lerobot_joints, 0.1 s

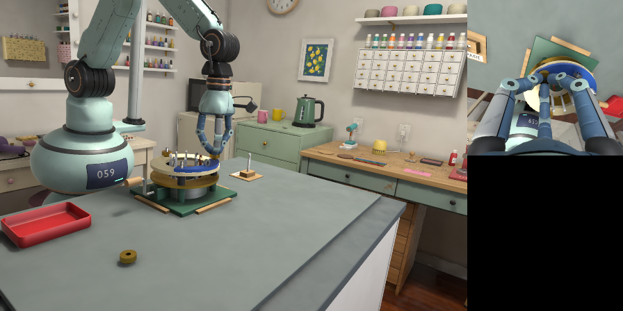R joints -6 25 99 -1 50 106, 500 56 140, 1 0 -100, -16 -99 0, 9, tips 0 -13 147, 10 7 146, -11 5 146. Torso joints 310. Base. Camera 1036 -553 334, -59 76 -25, 78 63 7
{"j1.pos": -6.5, "j2.pos": 25.3, "j3.pos": 99.0, "j4.pos": -1.0, "j5.pos": 50.0, "j6.pos": 106.4, "grip.pos": 6, "thumb_x.pos": 0.0, "thumb_y.pos": -12.7, "thumb_z.pos": 147.1, "index_x.pos": 10.0, "index_y.pos": 6.9, "index_z.pos": 146.1, "middle_x.pos": -11.1, "middle_y.pos": 5.2, "middle_z.pos": 145.8, "t1.pos": 309.8, "forward.pos": 0.0, "left.pos": 0.0, "turn_left.pos": 0.0}

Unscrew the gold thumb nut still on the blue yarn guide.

{"j1.pos": -6.3, "j2.pos": 25.7, "j3.pos": 99.0, "j4.pos": -0.5, "j5.pos": 49.8, "j6.pos": 78.2, "grip.pos": 7, "thumb_x.pos": 0.0, "thumb_y.pos": -13.2, "thumb_z.pos": 146.5, "index_x.pos": 11.8, "index_y.pos": 6.3, "index_z.pos": 146.9, "middle_x.pos": -11.2, "middle_y.pos": 7.2, "middle_z.pos": 146.9, "t1.pos": 309.5, "forward.pos": -0.1, "left.pos": 0.0, "turn_left.pos": 0.0}
